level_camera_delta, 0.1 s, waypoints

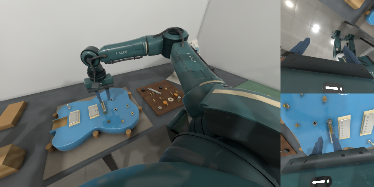R -179 324 355, -1 100 0, -87 -1 -48, 30. L -440 80 -158, 0 100 0, 73 0 69, 110. Base. Head -43 39. Camera 419, 0 63 78, 100 0 0

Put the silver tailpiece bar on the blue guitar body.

R542494530500503500500 L500501500 B500500500 E504500
